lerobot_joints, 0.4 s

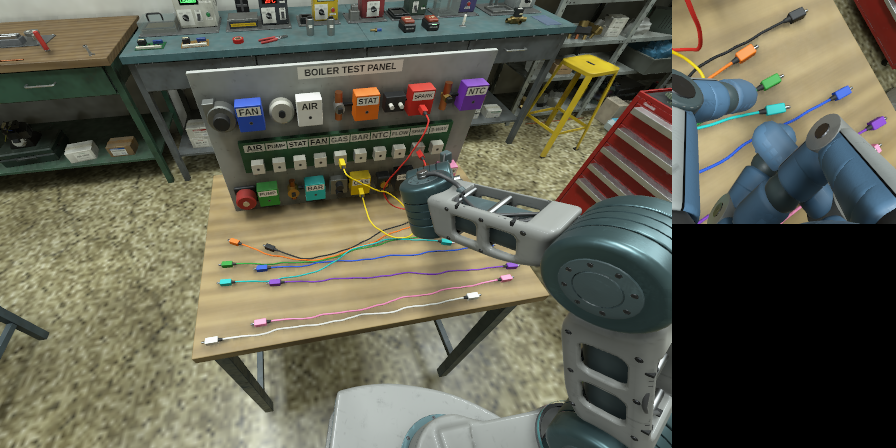R joints 72 -118 24 99 51 37 151, 548 -15 151, 52 -35 -78, -74 -65 -20, 6, tips 0 -39 158, -23 0 98, 0 -14 135, -1 0 151. Torso joints 590. Base. Head 9 50. Camera 17 175 698, 64 10 -76, 15 -99 0
{"j1.pos": 71.6, "j2.pos": -118.4, "j3.pos": 24.3, "j4.pos": 98.9, "j5.pos": 50.7, "j6.pos": 36.7, "j7.pos": 150.5, "grip.pos": 4, "thumb_x.pos": 0.0, "thumb_y.pos": -39.2, "thumb_z.pos": 157.6, "index_x.pos": -23.4, "index_y.pos": 0.0, "index_z.pos": 98.3, "middle_x.pos": 0.0, "middle_y.pos": -14.2, "middle_z.pos": 134.8, "ring_x.pos": -1.4, "ring_y.pos": 0.0, "ring_z.pos": 151.1, "t1.pos": 589.9, "forward.pos": 0.0, "left.pos": 0.0, "turn_left.pos": 0.0, "pan.pos": 8.9, "tilt.pos": 49.5}

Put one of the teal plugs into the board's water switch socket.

{"j1.pos": 68.8, "j2.pos": -114.9, "j3.pos": 35.2, "j4.pos": 90.9, "j5.pos": 58.1, "j6.pos": 41.5, "j7.pos": 161.7, "grip.pos": 6, "thumb_x.pos": 0.0, "thumb_y.pos": -39.7, "thumb_z.pos": 157.8, "index_x.pos": -23.4, "index_y.pos": 0.0, "index_z.pos": 98.3, "middle_x.pos": 0.0, "middle_y.pos": -10.5, "middle_z.pos": 139.7, "ring_x.pos": 2.2, "ring_y.pos": 0.0, "ring_z.pos": 148.6, "t1.pos": 588.5, "forward.pos": 0.0, "left.pos": 0.0, "turn_left.pos": 0.0, "pan.pos": 8.8, "tilt.pos": 49.5}
